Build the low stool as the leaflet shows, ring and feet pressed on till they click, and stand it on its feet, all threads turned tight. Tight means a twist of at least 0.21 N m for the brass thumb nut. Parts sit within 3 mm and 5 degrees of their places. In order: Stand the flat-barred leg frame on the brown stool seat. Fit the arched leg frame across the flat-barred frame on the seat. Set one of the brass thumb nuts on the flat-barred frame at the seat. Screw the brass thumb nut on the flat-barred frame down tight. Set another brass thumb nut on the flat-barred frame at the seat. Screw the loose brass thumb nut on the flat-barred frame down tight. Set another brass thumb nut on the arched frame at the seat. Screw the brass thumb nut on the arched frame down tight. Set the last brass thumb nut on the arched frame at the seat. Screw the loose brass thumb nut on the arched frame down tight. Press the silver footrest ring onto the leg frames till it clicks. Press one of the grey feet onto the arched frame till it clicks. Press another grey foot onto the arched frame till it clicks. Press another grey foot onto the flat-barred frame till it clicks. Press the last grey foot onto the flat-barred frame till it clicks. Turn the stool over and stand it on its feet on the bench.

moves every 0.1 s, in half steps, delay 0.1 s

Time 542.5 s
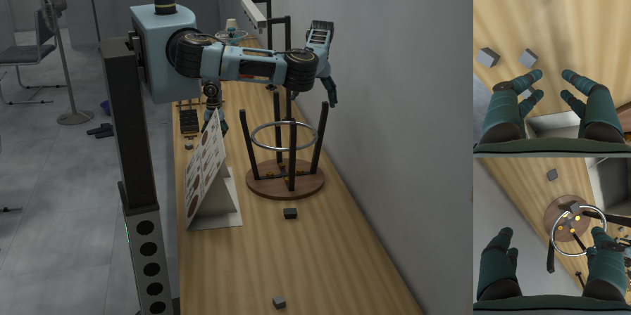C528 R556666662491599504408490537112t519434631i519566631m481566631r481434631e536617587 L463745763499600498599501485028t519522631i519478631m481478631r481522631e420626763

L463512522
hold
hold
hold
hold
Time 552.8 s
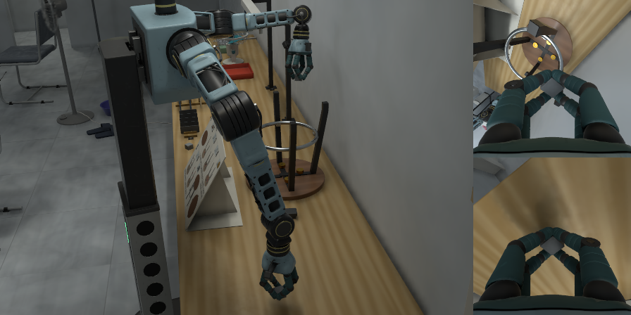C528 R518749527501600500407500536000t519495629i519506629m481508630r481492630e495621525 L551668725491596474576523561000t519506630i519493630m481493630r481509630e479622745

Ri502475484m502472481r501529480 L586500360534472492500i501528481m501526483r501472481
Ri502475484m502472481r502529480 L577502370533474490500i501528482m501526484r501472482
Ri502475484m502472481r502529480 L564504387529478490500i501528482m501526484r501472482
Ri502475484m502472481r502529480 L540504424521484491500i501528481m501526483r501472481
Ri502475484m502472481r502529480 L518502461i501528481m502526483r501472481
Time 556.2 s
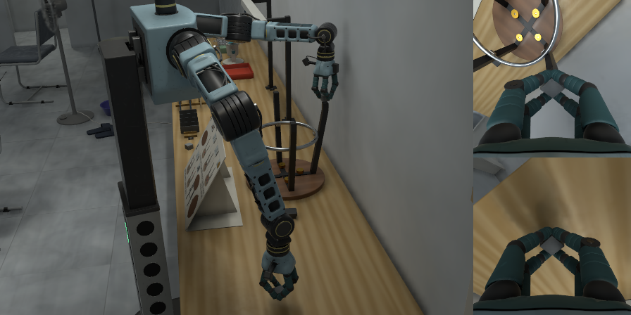C528 R518749527500600500407500536000t519494630i519507630m481507630r481493630e495621525 L570679700500600499563501578000t520504629i519494629m481494629r481508629e495620719

Ri502476485m502472482r502529480 L496514502
Ri502476485m502472482r502529480
Ri502476485m502472482r502529480
Ri502476485m502472482r502529480
Ri503476486m502472482r502529480
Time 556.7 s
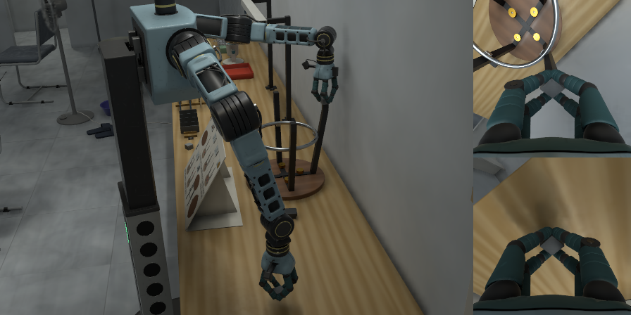C528 R518749527501600500407500536000t519494630i519507630m481507630r481493630e494621525 L570682700501600499563500577000t520504629i519494629m481494629r481508629e495621719

Ri503476486m502472482r502529480
Ri503476485m502472481r502529479 L496504504
Ri503476485m502472482r502529480 L496510504
Ri503475485m502472482r502529480 L496514504t497468474i501546444m501546446r501454444
Ri503475485m502472482r502529480 L494518504
Ri503475485m503472482r502529480 L494514504
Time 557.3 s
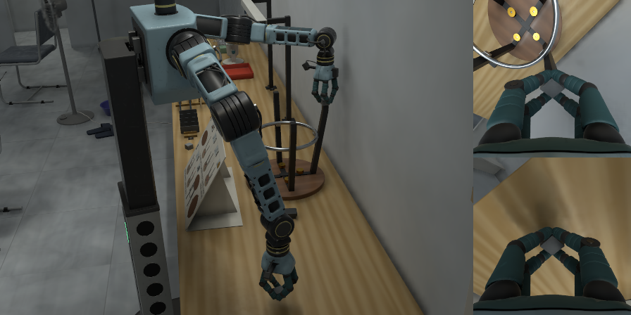C528 R518749527500600500407500536000t519494630i519507630m481508630r481493630e494621525 L570683700501600499563500577000t520504629i519494629m481494630r481508629e495622719

Ri503475485m503472482r502529480 L494512504
Ri503475485m503472482r503529480 L494512504
Ri503475485m503472482r503529480 L494514504
Ri503475485m503472482r503529480 L494514504
Ri503475485m503472482r503529480 L494516504
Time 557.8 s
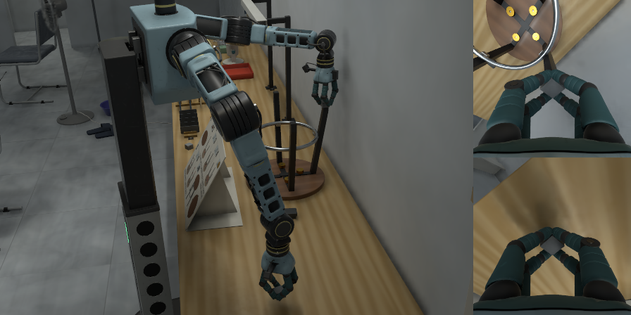C528 R518749527501600500407500536000t519494630i519507630m481508630r481493630e494621525 L570685700501600499564500577000t520504629i519494629m481494629r481508629e495623718

Ri503475485m503472482r503529480 Li501545445m501545446r501454444
Ri503475485m503472482r503529480 Lt499466470i500545447r500454448
Ri503475485m503472482r503529480
Ri503475485m503472482r503529480
Ri503475485m503472482r503529480
Ri503475485m503472482r503529480 L494516504
Ri503475485m503472482r503529480 L494522504
Ri503475485m503472482r503529480 L494526504
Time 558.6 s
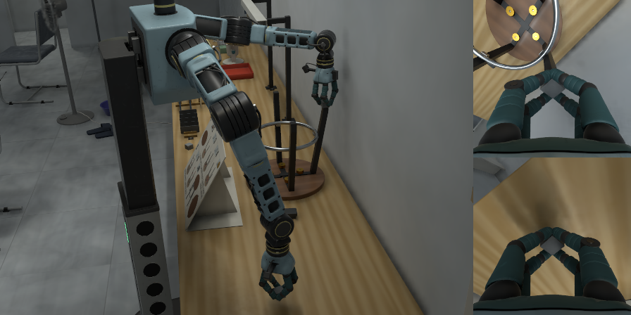C528 R518749527501600500407500536000t519494630i519507630m481508630r481493630e495621525 L570685700501600499564500577000t521503627i519495629m481495629r481508629e495623718

Rt497516492i503475485m503472482r503529480 L494526506
Ri503475485m503472482r503529480 L494528506
Ri503475485m503472482r503529480
Rt498516491i503476485m503472481r503529480 Lt496468472
Ri503476485m503472482r503529480
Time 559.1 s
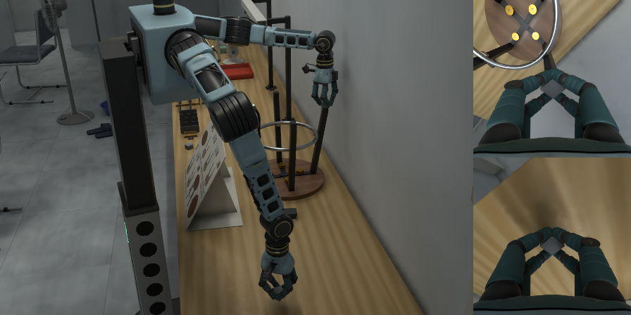C528 R517749526501600500407500536000t519493631i519507630m481508630r481493630e495621525 L570685700502600499564499577000t522502627i519495629m481495629r481508629e495623717

Ri503476485m503472482r503529480
Ri503476485m503472482r503528480
Ri503476485m503472481r503528480
Ri503476485m503472481r503528480
Ri503476485m503472482r503528481
Ri503476485m503472482r503528481 L494518506
Ri503476485m503472482r503528481 L494510506t498474481i500539464m500539464r500459464
Ri503476485m503472482r503528481 L494508506t499490495i500516491m500516491r500483491
Ri503476485m503472482r503528481 Lt500501500i500499500m500499500r500501500
Ri503476485m503472482r503528481 L494508506t499503500i500497500m500497500r500503500
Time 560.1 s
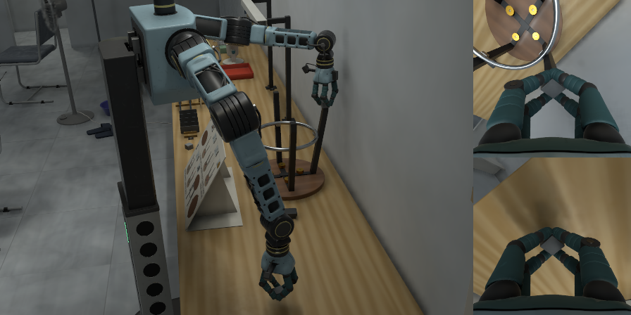C528 R518749527501600500407500536000t519493630i519507630m481508630r481494630e495621525 L570685700501600499564500577000t522503627i519494629m481495629r481509629e495623718

Ri503476485m503472482r503528481 Lt499505500i500496500m500496500r500504500
Ri503476485m503472482r503528481 Lt498509502i500492501m500492501r500507501
Ri503476485m503472482r503528481 Lt498512503i500491502m500491501r500507501
Ri503476485m503472482r503528481 Lt497509503m500491502
Ri503476485m503472482r503528481 L494496500t498506501i500494501m500491501
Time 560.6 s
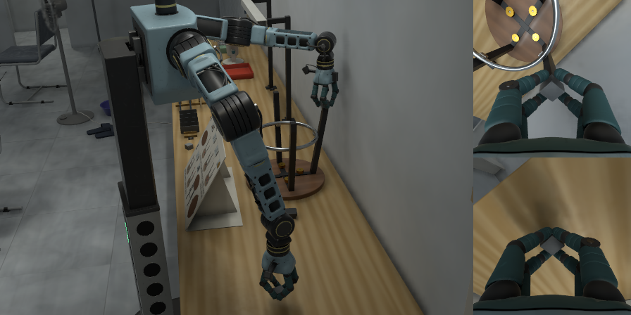C528 R518749527500600500407500536000t519493630i519507630m481508630r481494630e494621525 L570687701501600499563500577010t521513629i519487630m481486630r481516630e495623718

Ri503476485m503472482r503528481 L496490500m500497501
Ri503476485m503472482r503528481 L496482500t500504500i500496500m500498500r500502500
Ri503476485m503472481r503528481 L498464500
Ri503476485m503472481r503528481 L496452502
Ri503476485m503472481r503527481 L496458502
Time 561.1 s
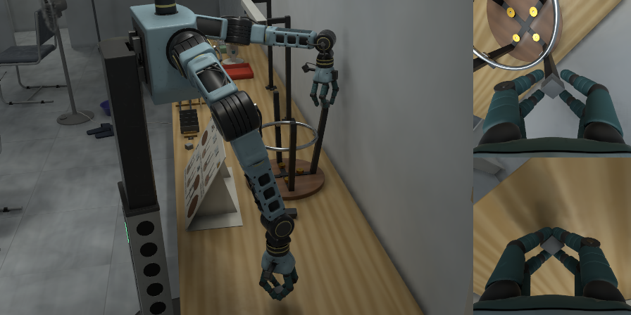C528 R518749527500600500407500536000t519493630i519507630m481508630r481494630e494621525 L570684701501600500563500577024t519520631i519480631m481480631r481520631e495622719

Rt498517490i503476485m503472482r503527481
Ri503476485m503473482r503527481
Ri503476485m503473482r503527482
Ri503476485m503472482r503527482
Ri503475485m503472482r503527482 L496498502
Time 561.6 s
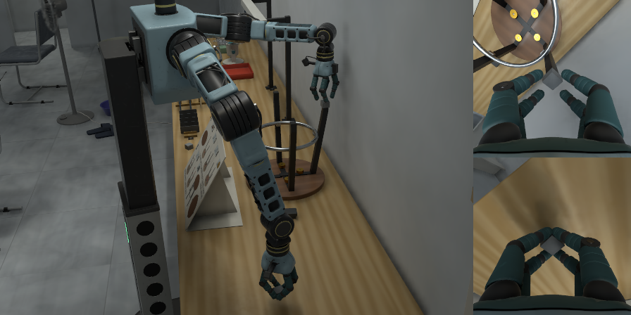C528 R518749527500600500407500536000t519493630i519507630m481508630r481494629e494621525 L570679701501600499563500577026t519521631i519479631m481479631r481521631e495620720

R499490520502494504500i503475485m503472482r503527482 L483496515t500501500i500499500m500499500r500501500
R501476552505480514500i503475485m503472482r503527482 L460490538500496502500
R503458588513464523500i503475485m503472482r503527482 L432486566498494502500
R505444622518450529500i503475485m503473482r503527482 L407480591498490504500m500499500
R504434642522442531500t498517491i503475485m503473482r503527483 L390478606498490504500
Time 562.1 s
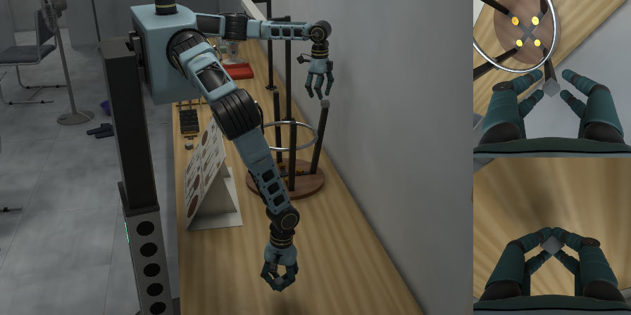C528 R518745535492600504404492525000t519493630i519507630m481507630r481494629e495619525 L564677706500600499562500579027t519522631i519478631m481479631r481521631e491621727

R504428650524436531500i503475485m503473482r503526483 L382476612498492504500
R502426652525432527500i503475485m503473482r503526483 L378476611496492502500
R500424650525430523500i503475485m503473482r503526483e531512518 L376478609494494502500
R498422650525430517500i503475484m503473482r503526483 L374484607494496502500
R496420650525428515500i503475484m503473482r503526483 L370492603494498502500
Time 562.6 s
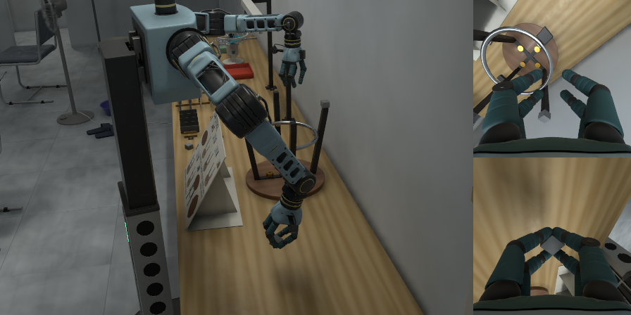C528 R519731565470595510406473479000t519493630i519507630m481507630r481494629e498619526 L541673728500600497557502582028t519522631i519478631m481478631r481522631e471623752

R494420650525428511500i503475484m503473482r503526483 L366506597492498500500
R492420650524426507500i503475484m503473482r503526483 L363522587492500500500
R488418650522424505500i503475484m503473482r503526483 L362542573492498500500
R484418647520422501500i503475484m503473482r503526483 L363562557494498500500
R480418647520420499500i503475484m503473482r503526483 L366580541496496500500
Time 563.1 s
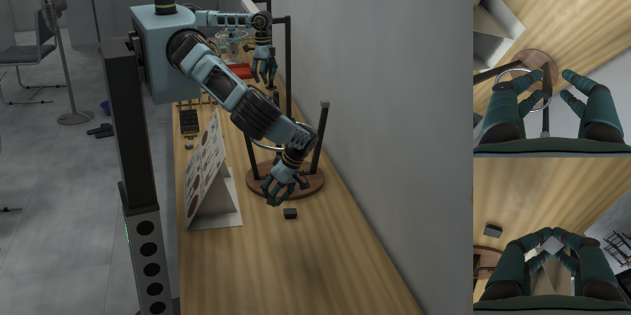C528 R517715595460591507431475432000t519493630i519507630m481507629r481494629e506624532 L516677746502600492556506582028t519522631i519478631m481478631r481522631e442619765

R478420645518420497500i503475484m503473482r503526483 L372592529498496500500
R474420645516420495500i503475484m503473482r503526483e574536604 L377602517500494500500
R470420647514418493500i503475484m503473482r503526483e576530620 L381608510502492502500
R466422646515418489500i503475484m503473482r503525483e573522636 L386612506502490502500
R460424646515418489500i503475484m503473483r503525484 L388614502502490502500
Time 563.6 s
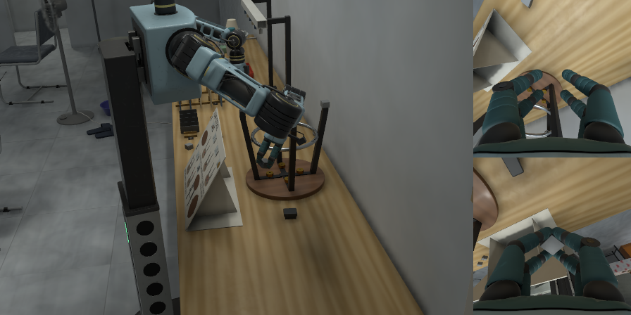C528 R513699624462592495479486403000t519493630i519507630m481507629r481494629e520632550 L491696751502600492553506585028t519522631i519478631m481478631r481522631e421612766

R456426646515418487500i503474484m503473483r503525484 L390618498504488500500
R452428646517418485500i503474484m503473483r503525484 L390618496504488500500
R450432645517420483500t498518490i503474484m503474483r503525484 L392620492506488502500
R446436645519422481500i503474484m503474483r503525484 L394620492506486502500
R444438645521424479500i503474484m503474483r503525484 L396622490506486502500
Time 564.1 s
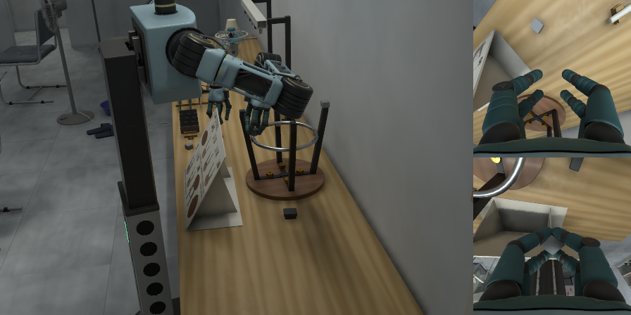C528 R504685653477596487533495406000t519493630i519507630m481507629r481495629e531634582 L470720751502600494546504589028t519522631i519478631m481478631r481522631e415611765

R440442645525424477500i503474484m503474483r503525484 L396622490508486502500
R440446637527430477500i503474483m503474483r503525484 L402616489508486502500
R445454623527438477500i503474483m503474483r503525484 L410604489508488502500
R457466594523454483500i503474483m503474483r503525484 L433578488504490502500
R475480555515472491500i503474483m503474483r503524484 L458546492
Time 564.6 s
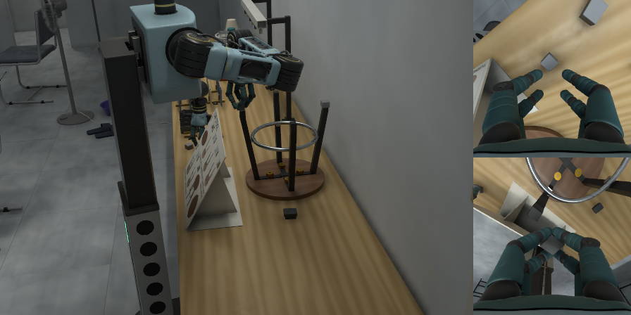C528 R494675682497600495574499432000t519493630i519507630m481507629r481495629e528627612 L451744750500600499537501593028t519522631i519478631m481478631r481522631e416620764

R489490523i503474483m503474483r503524484
R498496504504496498500i503474483m503474483r503524484
Ri503474483m503474484r503524485 L498500496502500500500
Ri503474483m503474484r503524485
Ri503473483m503474484r503524485
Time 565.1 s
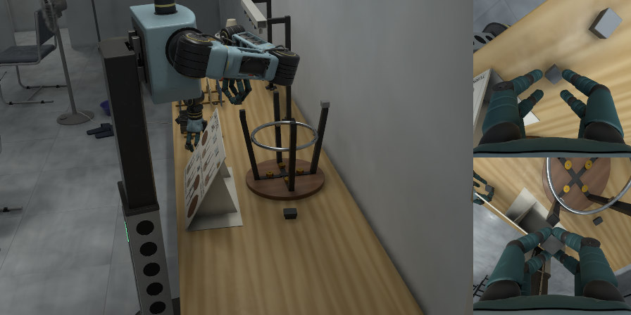C528 R492673687500600500579500439000t519493630i519508630m481507629r481495629e526624618 L447748749500600499535501594028t519522631i519478631m481478631r481522631e417624763

Ri503473483m503475484r503524485
R498500498i503473483m503475484r503524485
Ri503473483m503475484r503524485
Ri503473482m503475484r503524485 L502498496
Ri503473482m503475484r503523485
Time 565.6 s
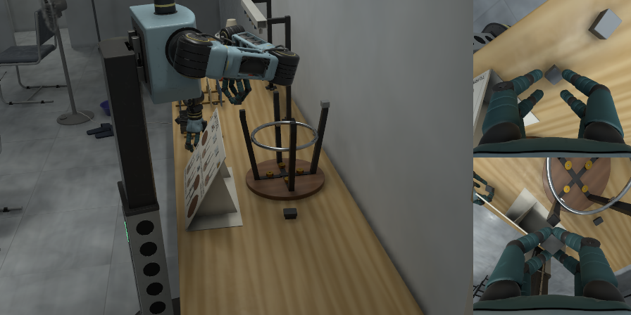C528 R492673687500600500579500439000t519493630i519508630m481506629r481495629e526624618 L447748749500600500535500594028t519522631i519478631m481478631r481522631e417624763

Ri503473483m503475484r503523486 L502498496
Ri503473483m503475484r503523486
Ri503473483m503475484r503523486
Ri503473482m503475484r503523485
Ri503473482m503475484r503523485
Ri503473482m503475484r503523485
Ri503473482m503475484r503523485 L498512498
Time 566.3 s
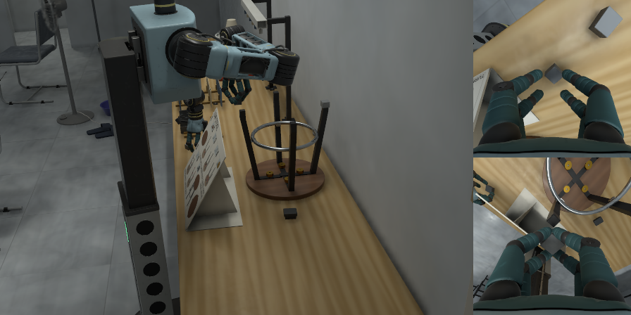C528 R492673687500600500579500439000t519493630i519507630m481506629r481495629e526624618 L447748749500600500535500594028t519522631i519478631m481478631r481522631e417624763

Rt497519489i503473482m503475484r503523485 L498528502t500497500i500503500m500503500r500498500
Ri503473482m503475484r503523486 L500544502500502500500t500496499i500506498m500507498r500494498
Ri503473482m503475484r503523486 L500548504t500498500i500502500m500502500r500499500
Ri503473482m503475484r504523486 L500538502t500495499i500509498m500509498r500491498
Ri503473482m503475484r504523486 Lt500500501i500499501m500499501r500501501
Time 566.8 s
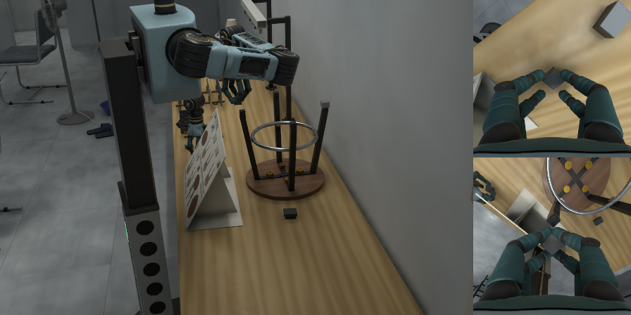C528 R492673687500600500579500439000t519493630i519507630m481506629r481495629e526624618 L447754750500600499536501593021t519519630i519482630m481482630r481518630e419629762

Ri503473482m503475484r504523486 Lt500495499i500508498m500509498r500492498
Ri503473482m503475484r504523486 Lt500499501i500500501m500501501r500500501
Ri503473482m503475484r504523486 Lt500496500i500502501m500503501r500498501
Ri503473482m504475484r504523486 Lt500497501i500501502m500502502r500499502
Ri503473482m504475484r504523486 Lt500496500i500503501m500504501r500497501
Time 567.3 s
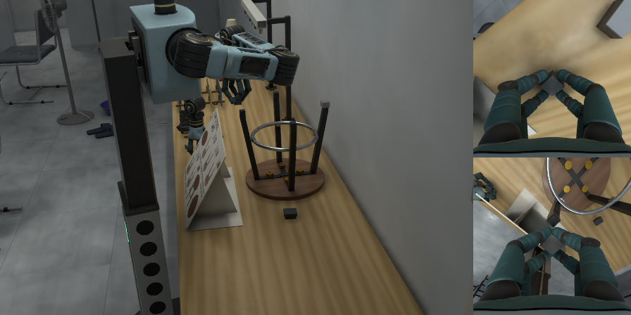C528 R492673687500600500579500439000t519493630i519507630m481506629r481495629e526624618 L448757750500600499536501593013t519515631i519486630m481487630r481514630e419631761

Ri503473482m504475484r504523486 Lt500496500i500504500m500505500r500496500
Ri503473482m504475484r504523486 Lt500495500i500505500m500506500r500495500
Ri503473482m504475484r504523486 Lt500495500i500505500m500506500r500495500
Ri503473482m504475485r504523486 Lt499500500i500501500m500501500r500498500
Ri503473482m504475485r504523486 Lt499494497i500510495m500511495r500490496
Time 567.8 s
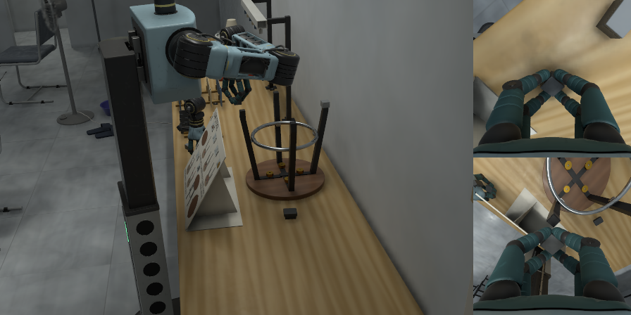C528 R492673687500600500579500439000t519493630i519507630m481506629r481495629e526624618 L448757750500600500536501593004t519510631i519489632m481492632r481511631e419631761

Ri503473482m504475485r504523486 Lt500487493i500522488m500522487r500479489
Ri503473482m504475484r504523486 Lt500480488i500530481m500531479r500470481
R498498496i503473482m504475484r504523486 L498492498t500481489i500528482m500529480
R498498492500500502500i503473482m504475484r504523486 L498484498i500527483m500528481r500472482
Ri503473482m504475484r504523486 L498468498t499483491
